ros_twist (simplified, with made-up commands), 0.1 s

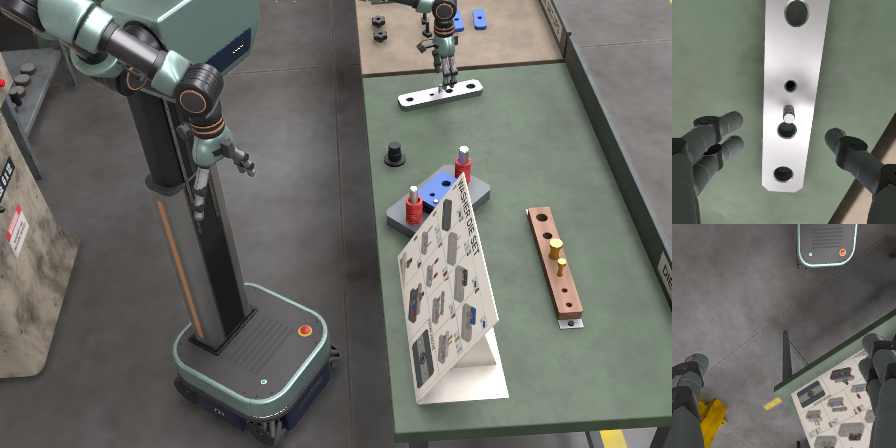R 397 -331 1361, 0 0 -100, 0 100 0, 126, tips 0 -75 146, 12 74 147, -12 74 147. L 359 674 1005, 1 -1 -100, -75 66 -1, 70, tips 0 44 145, 12 -43 147, -12 -43 146. Base. Camera 1255 -1118 2358, -43 57 -70, 84 54 -7

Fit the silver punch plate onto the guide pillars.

right_twist: {linear: {x: 0.003, y: 0.003, z: 0.000}, angular: {x: 0.00, y: 0.00, z: 0.00}}
right_gripper: {position: 0.126}
right_thumb: {thumb_x: 0.000, thumb_y: 0.000, thumb_z: 0.000}
right_index: {index_x: 0.000, index_y: 0.000, index_z: 0.000}
right_middle: {middle_x: 0.000, middle_y: 0.000, middle_z: 0.000}
left_twist: {linear: {x: -0.005, y: 0.007, z: -0.100}, angular: {x: -0.04, y: 0.04, z: -0.02}}
left_gripper: {position: 0.070}
left_thumb: {thumb_x: 0.000, thumb_y: 0.000, thumb_z: 0.000}
left_index: {index_x: 0.000, index_y: 0.000, index_z: 0.000}
left_middle: {middle_x: 0.000, middle_y: 0.000, middle_z: 0.000}
cmd_vel: {linear: {x: 0.000, y: 0.000}, angular: {z: 0.00}}
